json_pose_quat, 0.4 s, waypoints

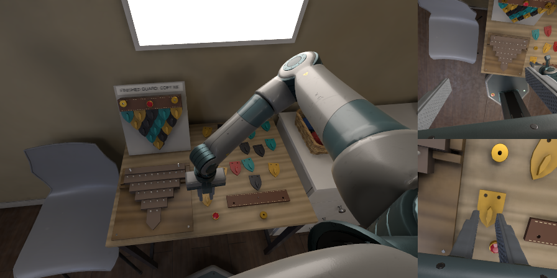R 428 -136 39, 0 0 -100, -23 -97 0, 28. L 611 170 690, 0 0 -100, 0 -100 0, 128. Base. Head -21 50. Camera 128 -28 769, 59 -24 -77, -37 -93 0
{"right": {"position": [0.428, -0.136, 0.039], "rotation": [0.001, 0.994, -0.114, 0.000], "gripper": 0.028}, "left": {"position": [0.611, 0.170, 0.690], "rotation": [0.000, -1.000, -0.001, 0.001], "gripper": 0.128}, "base": [0.000, 0.000, 0.000], "head": [-0.375, 0.873]}

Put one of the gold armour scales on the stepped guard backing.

{"right": {"position": [0.430, -0.140, 0.020], "rotation": [0.001, 0.992, -0.122, 0.000]}, "head": [-0.370, 0.865]}
